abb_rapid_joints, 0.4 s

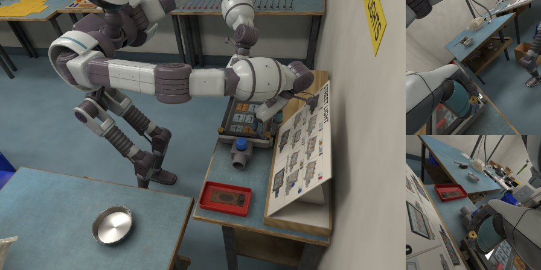R joints 127 11 -114 57 -68 112 5, 816 -93 919, 0 0 -100, -79 -61 0, 15, tips 21 38 153, 35 73 154, 9 73 155. L joints 138 55 -119 116 125 -47 -57, 593 132 919, 1 -1 -100, 14 99 -1, 14, tips 21 -39 152, 34 -73 155, 8 -75 154. Torso joints 394. Base. Camera 995 -906 1769, -35 61 -71, 91 39 -12
T_ROB_R: MoveAbsJ [127.5,11.0,-113.6,57.2,-68.5,112.4,5.3], vmax, fine, tool0;
T_ROB_R: g_MoveTo 14.7;
T_ROB_R: Set_thumb [21.1,37.9,152.8];
T_ROB_R: Set_index [34.6,73.1,153.8];
T_ROB_R: Set_middle [9.0,72.8,154.7];
T_ROB_L: MoveAbsJ [137.9,54.6,-118.9,115.6,124.8,-46.9,-57.0], vmax, fine, tool0;
T_ROB_L: g_MoveTo 14.4;
T_ROB_L: Set_thumb [21.3,-38.8,152.4];
T_ROB_L: Set_index [33.8,-72.5,154.9];
T_ROB_L: Set_middle [8.3,-74.7,154.3];
Set_torso [394.5];
Set_base [0.0,0.0,0.0];

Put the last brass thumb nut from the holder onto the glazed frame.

T_ROB_R: MoveAbsJ [123.9,14.7,-108.1,50.1,-52.1,107.5,41.1], vmax, fine, tool0;
T_ROB_R: g_MoveTo 0.2;
T_ROB_R: Set_thumb [23.3,57.8,146.8];
T_ROB_R: Set_index [32.5,64.4,150.8];
T_ROB_R: Set_middle [8.5,63.5,150.9];
T_ROB_L: MoveAbsJ [131.6,44.4,-111.7,104.2,132.7,-76.3,-97.8], vmax, fine, tool0;
T_ROB_L: g_MoveTo 0.4;
T_ROB_L: Set_thumb [23.8,-57.4,146.5];
T_ROB_L: Set_index [31.9,-60.1,150.6];
T_ROB_L: Set_middle [8.2,-65.8,150.9];
